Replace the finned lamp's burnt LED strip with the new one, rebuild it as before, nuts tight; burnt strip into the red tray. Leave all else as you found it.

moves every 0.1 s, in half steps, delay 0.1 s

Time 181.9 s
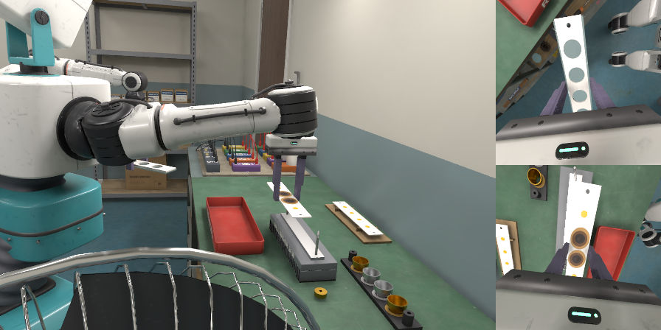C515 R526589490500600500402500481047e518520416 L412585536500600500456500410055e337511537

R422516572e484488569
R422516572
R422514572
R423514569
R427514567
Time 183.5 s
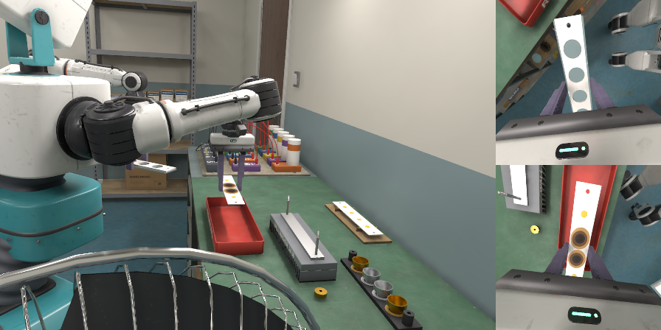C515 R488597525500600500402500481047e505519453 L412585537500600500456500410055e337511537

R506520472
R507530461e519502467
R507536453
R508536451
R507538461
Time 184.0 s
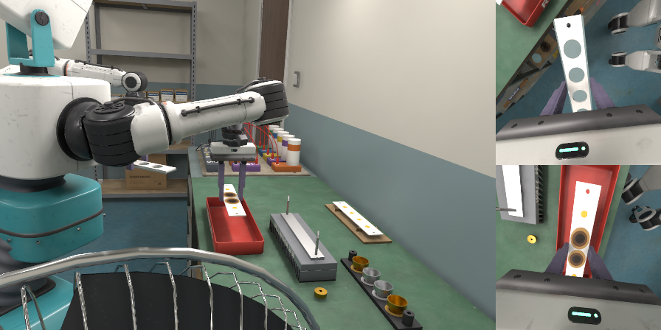C515 R489603517500600500402500481047e509521446 L412585536500600500456500410055e337511537

R504540473
R502546487
R500548496
R502544499
R500534500
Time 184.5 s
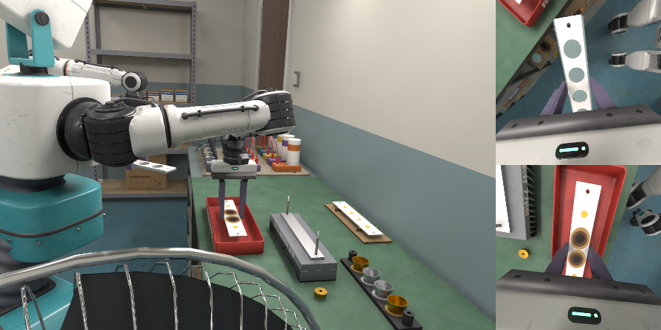C515 R490615510500600500402500481047e511526442 L412585537500600500456500410055e337511537

R500524500
R500514500502500499513
R500506500
hold
hold
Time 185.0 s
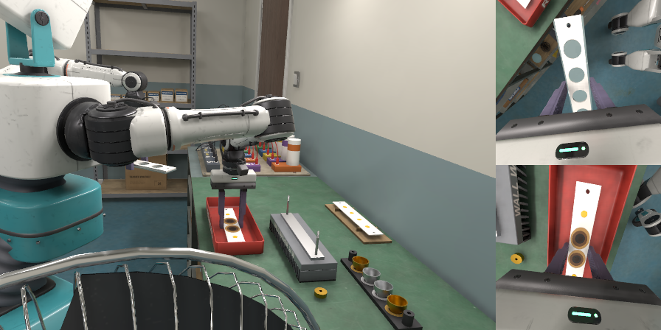C515 R490621510500600500402500481051e511528443 L412585537500600500456500410055e337511537

hold
hold
R500490500
R500480500
R500462500
R501448497
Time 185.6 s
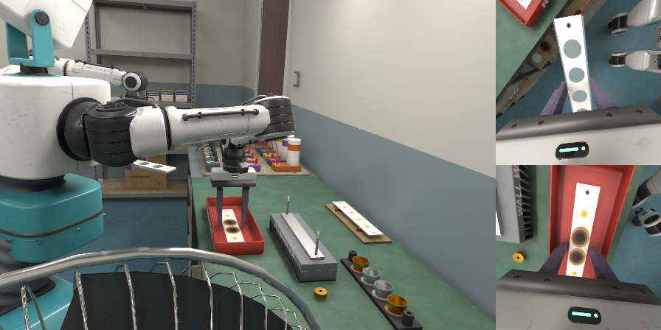C515 R490619511500600500402500481060e512528442 L412585537500600500456500410055e337511537

R506442490500502500500
R513446482498502501518e507472474
R522458468498504501500e510474463
R533468451500506500500e517488446
R545474434500508500500e522498425
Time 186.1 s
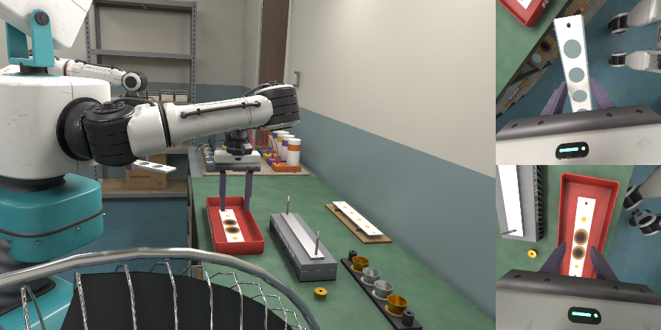C515 R493605507500600500401500483066e513521436 L412585537500600500456500410055e337511537

R553472425500508500500e520500413
R558474420498508501500e515502411
R559472418498510501500
R559472418497510499500
R559472418499510498500
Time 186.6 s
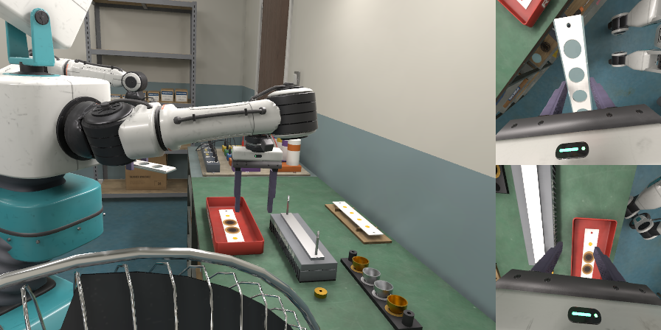C515 R507598486499600501400499491078e518522412 L412585537500600500456500410055e337511537

R559472418500508500500
R558472416498508501500
R559476415497510499500
R560478417497510499500
R559484418497510499500
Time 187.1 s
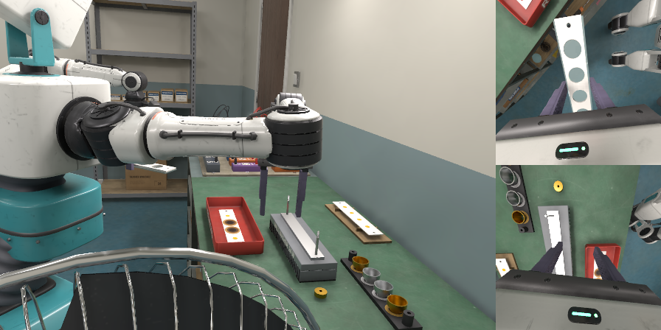C515 R524590463500600501400500500078e516529388 L412585537500600500456500410055e337511537

R559492418499510498500
R560502417500510500500
R560510417498510501500
R558518416497510499500e476534463
R559522418499508498500
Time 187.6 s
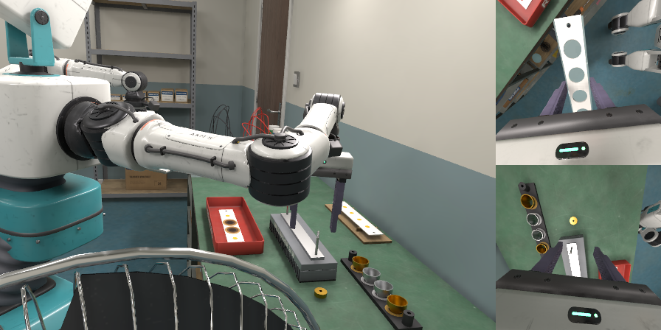C515 R540589440499600501400499509078e510537373 L412585536500600500456500410055e337511537

R559524418499508498500
R559526415497510499500
R560526417499510498500
R559526418499510498500
R559524418499510498500e494510492
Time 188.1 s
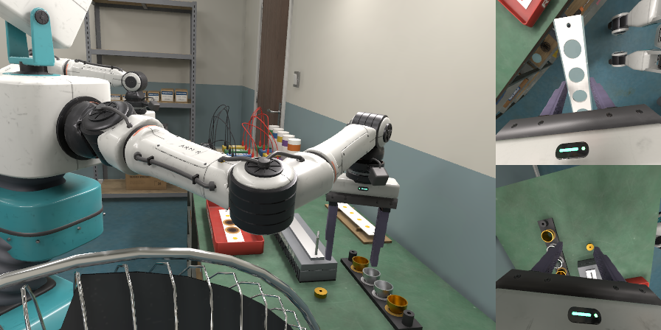C515 R556596417499600501402499518078e504543365 L412585537500600500456500410055e337511537

R559526418497510499500e496508497
R558526420499508498500e500500500
R555522424499508498500e505494506
R547518435499508498500e510492511
R538514451499506498500e511492512
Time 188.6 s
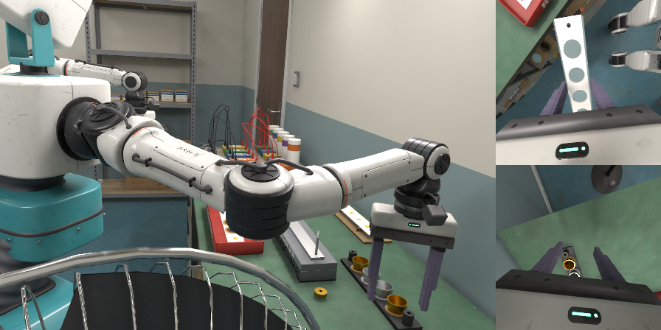C515 R572603395499600500404499526078e504544364 L412585536500600500456500410055e337511537

R525510466499504498500
R518506482
hold
R504500498
hold
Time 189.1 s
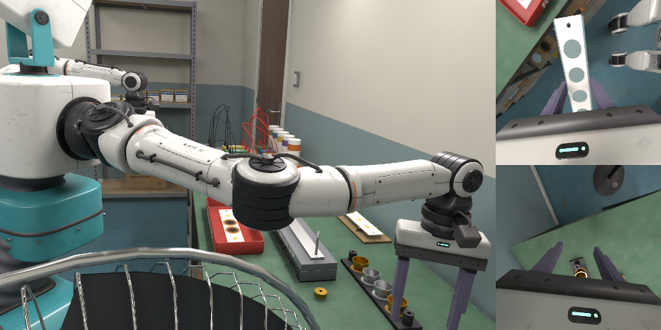C515 R578605386500600500404500529078e506542367 L412585537500600500456500410055e337511537

hold
B501500501
B506500508
B515500521
R500500504 B526501536
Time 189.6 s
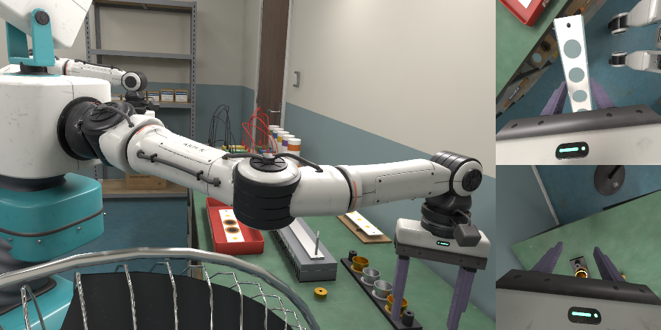C515 R579605389500600500404500529078e506542369 L412585537500600500457500410055e337511538

L498502505 B536502549
R501500506 B543502560
R500498504 B548503567
R499500503 B551503570
B551503570
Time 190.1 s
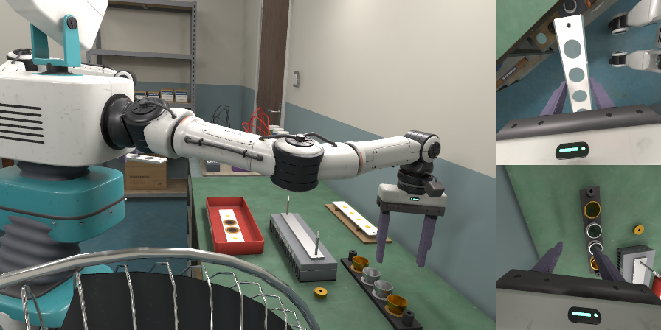C515 R589605447500600500400500510078e522542413 L396585560500600500475500403055e323511545

B548503567
L499498498 B543503560
B535502550
R500498496 B526501538
L503496496 B516501523
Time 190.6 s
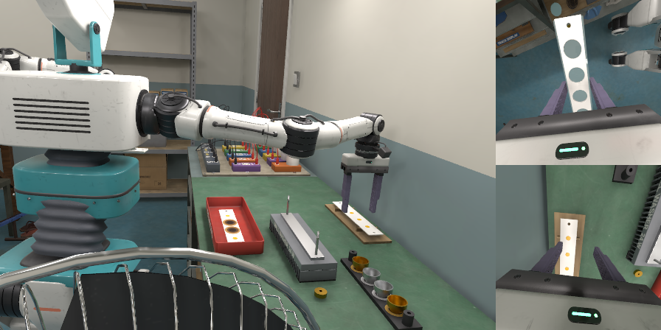C515 R586605520500600500401500486078e530542470 L372586583500600500499500400055e304511551

R502500495 B506500509
R502500495
hold
hold
hold
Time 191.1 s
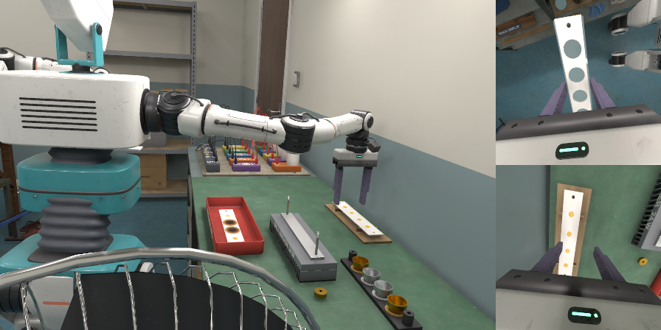C515 R584605530500600500402500482078e529542479 L367585586500600500503500400055e301511552

L501500502
hold
hold
hold
R505508502
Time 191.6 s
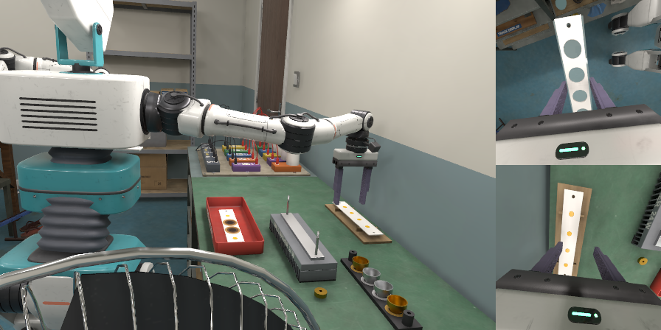C515 R584605531500600500402500481078e529542479 L367585586500600500503500400055e301511552

R513518504
R522530507
R525538509
R519542506
R511540503
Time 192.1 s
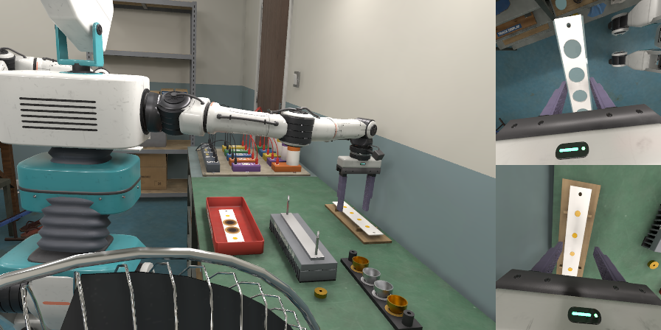C515 R589612533500600500402500481078e530539485 L367585586500600500503500400055e301511552

R504530500
R502520499
R500510500
hold
hold
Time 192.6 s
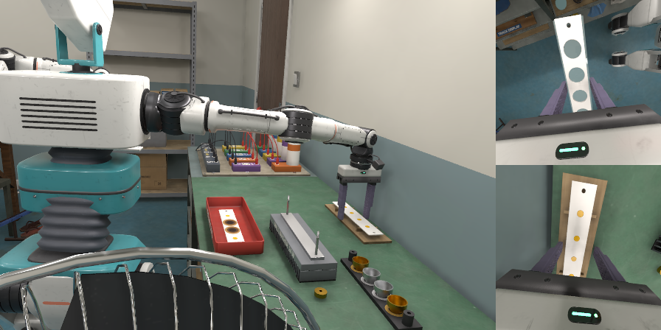C515 R589619533500600500402500481078e530538488 L367585586500600500503500400055e301511552

R500500500500500500464
hold
hold
hold
hold
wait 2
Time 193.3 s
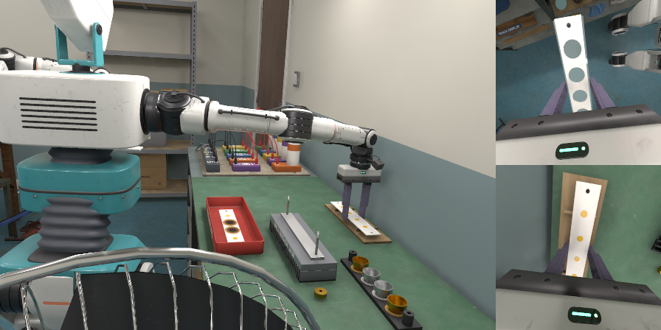C515 R589619533500600500402500481047e530538488 L367585586500600500503500400055e301511552

hold
R500490500500500500494
R500480500
R496466505
R490456512500498500500
R479458525500496500500
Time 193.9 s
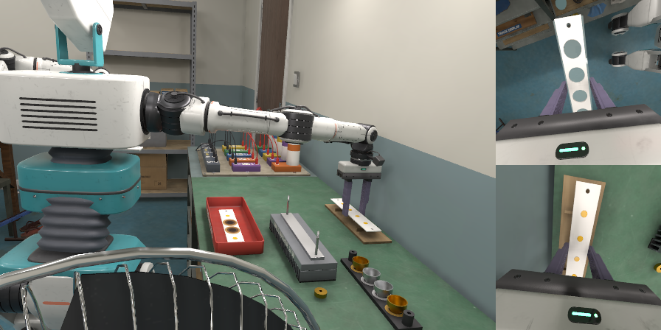C515 R589614533500600500402500481047e530538487 L367585586500600500503500400055e301511552

R467470540500494500500
R453476556500490500500
R443478568498486501500
R436478576498486501500
R434478582501486502500
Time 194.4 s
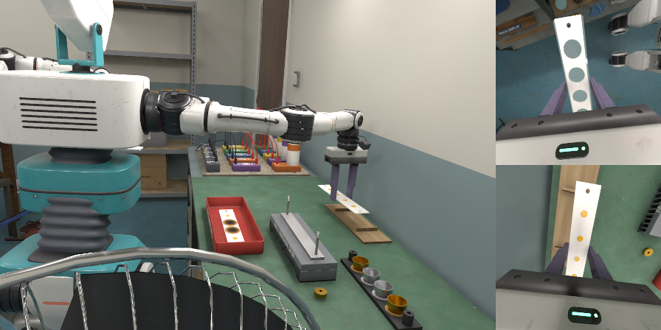C515 R579606545501600500403500474047e530537488 L367585586500600500503500400055e301511552

R432476583501486502500
R432476581501486502500
R432476581501486502500
R434476582500486500500
R434476582500486500500
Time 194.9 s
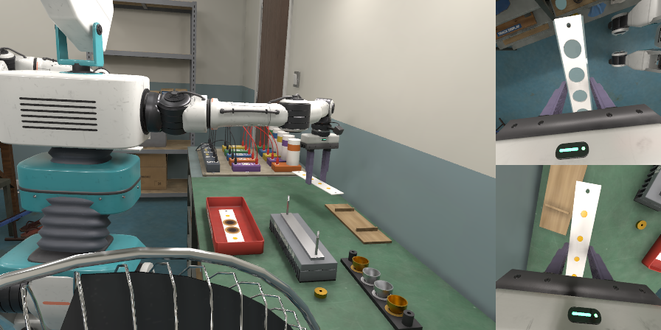C515 R560600568500600500408500461047e529532500 L367585586500600500503500400055e301511552

R432476583502486499500e482470561
R432476581503486501500
R434476582503486501500
R434478582500486500500
R432476583500486500500
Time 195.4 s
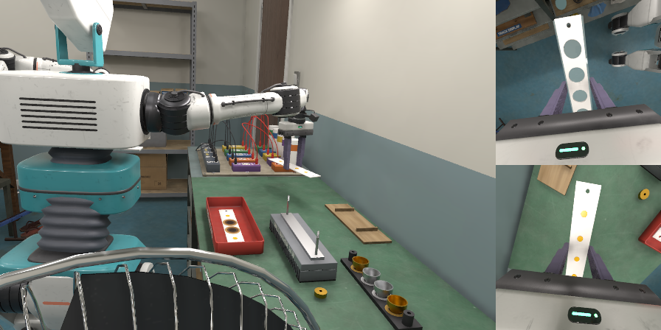C515 R542593590500600500414500449047e524524517 L367585586500600500503500400055e301511552

R433476580500486500500
R438478575502486499500
R447482563502488499500
R459486551500492500500
R473490534501494502500
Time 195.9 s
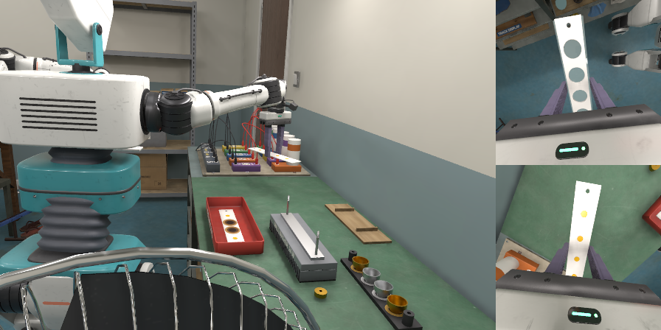C515 R525587611500600500421500439047e511521537 L367585586500600500503500400055e301511552

R484494522
R494496510
hold
hold
hold
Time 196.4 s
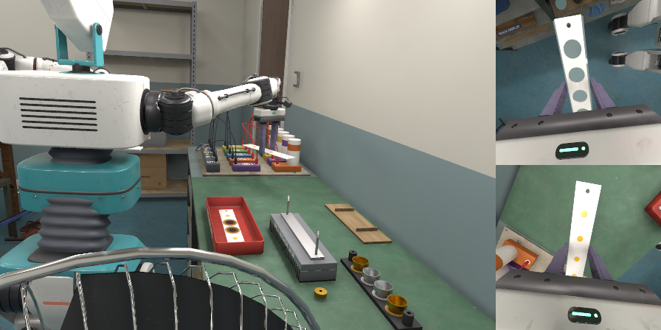C515 R520586617500600500423500437047e506521543 L367585586500600500503500400055e301511552

hold
B499500499
B494500492
B485500479
R503498496 B475501464
R503498494 L504496495 B465502450
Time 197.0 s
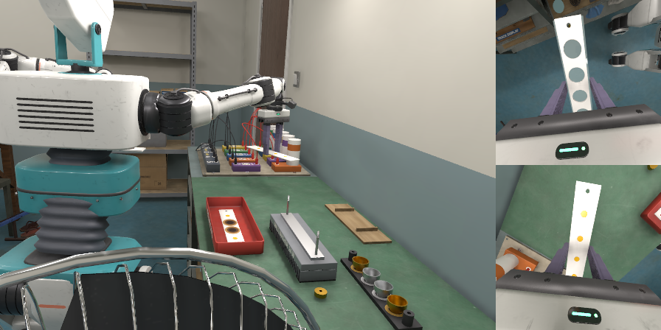C515 R526586607500600500420500440047e507521537 L372586583500600500499500400055e303511552

R503498494 B458502440
B453502433
B450503430
L500498500 B450504429
B453503433
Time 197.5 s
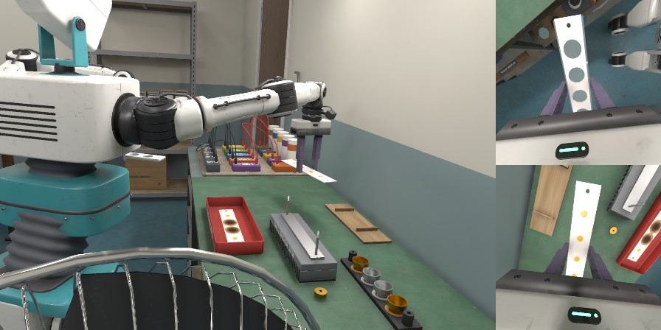C515 R553586545500600500408500461047e518521485 L398585560500600500474500403055e322511547

B458503439
B465502449
B473501461
R497500504 B483500476
R498500505 L499500503 B494500490
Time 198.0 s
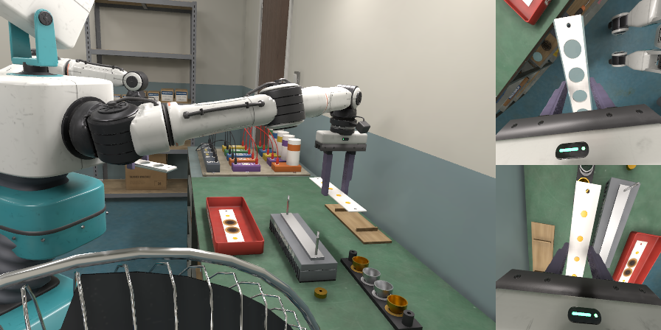C515 R562586493500600501402500480047e515521436 L413585537500600500456500410055e338511539

R499500507 L497500504
hold
hold
L499498498
hold
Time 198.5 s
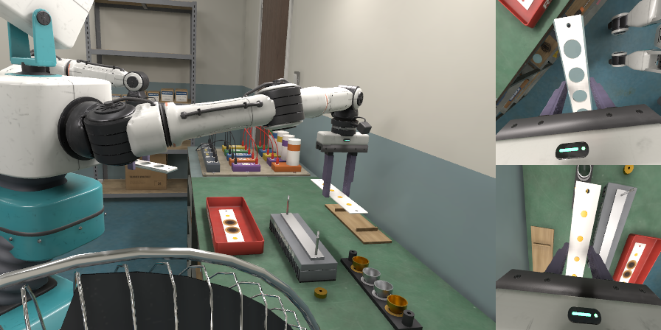C515 R562586492500600500402500481047e514521434 L413585537500600500455500411055e338511538

hold
hold
hold
R491500496
R481500490
R463500481
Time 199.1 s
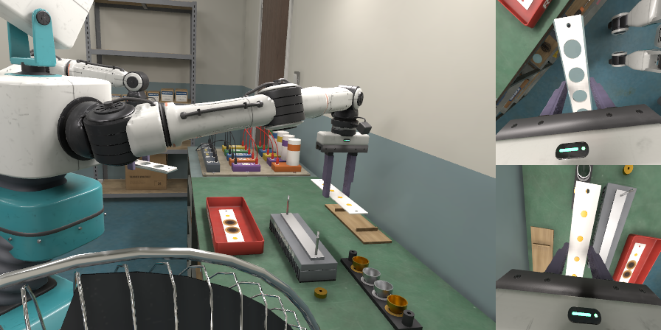C515 R562586491500600500402500481047e515520432 L413585537500600500455500411055e338511538

R445500472
R430500464
R421502460499502503500
R430510464
R445518472
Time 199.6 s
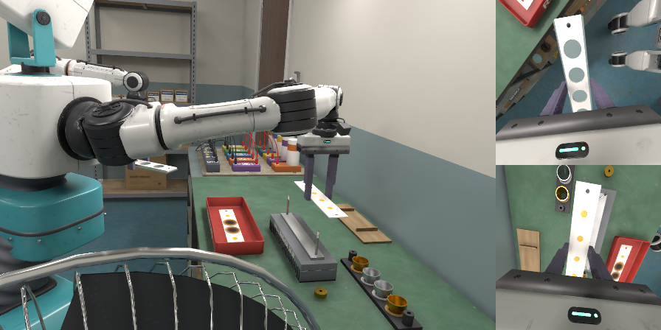C515 R546586484501600501402501481047e518520413 L413585537500600500455500411055e338511538

R466524482
R481522490
R491514496
R497504499
hold
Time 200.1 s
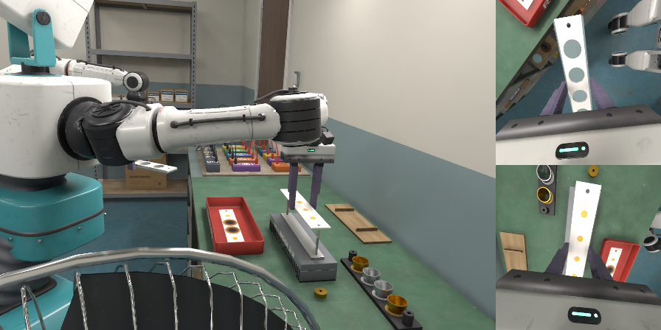C515 R538591479500600500402500482047e518523407 L413585537500600500455500411055e338511538

hold
R501504502
R501510502
R500518500
R500524500
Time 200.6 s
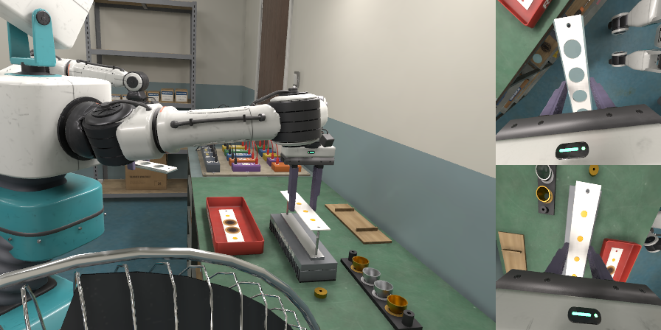C515 R538593480500600500402500482047e518523407 L413585537500600500455500411055e338511538

R502528499
R502526499
R500518500
R500510500
hold
